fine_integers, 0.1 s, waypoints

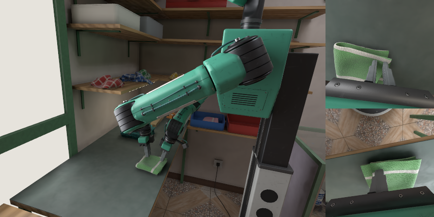R 387 -22 838, 28 0 -96, -2 100 -1, 0. L 479 -37 838, -17 0 -99, 3 -100 0, 15. Base. Camera 142 830 1387, 28 -92 -28, -95 -30 5
38698,-2165,83818,-299,28578,-45,0,47877,-3695,83809,31279,492,-2626,1463,0,0,0

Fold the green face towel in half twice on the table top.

38640,-2040,83415,-318,28517,-128,297,47790,-3646,83347,31246,480,-2609,864,1,-3,-5
